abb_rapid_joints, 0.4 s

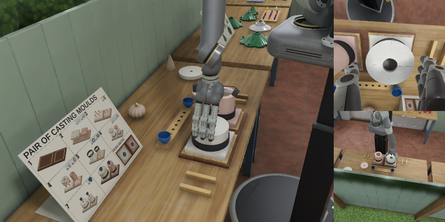R joints -41 47 18 125 -63 18 0, 275 343 951, 0 0 -100, -27 96 0, 152, tips 0 -92 176, 30 90 179, 0 90 178, -30 90 178. Torso joints 980. Base. Camera -223 1162 1619, 55 -63 -54, -78 -62 -7
MoveAbsJ [-40.9,47.4,18.1,125.4,-62.8,18.3,0.2], vmax, fine, tool0;
g_MoveTo 152.3;
Set_thumb [0.0,-92.2,176.3];
Set_index [30.3,90.2,178.5];
Set_middle [0.0,90.0,178.0];
Set_ring [-30.3,89.7,178.5];
Set_torso [980.4];
Set_base [0.0,0.0,0.0];

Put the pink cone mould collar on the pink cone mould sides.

MoveAbsJ [-26.7,46.3,23.3,123.3,-60.4,24.3,-16.9], vmax, fine, tool0;
g_MoveTo 133.2;
Set_thumb [0.0,-79.4,176.1];
Set_index [30.3,78.3,178.2];
Set_middle [0.0,77.6,178.1];
Set_ring [-30.3,78.0,178.1];
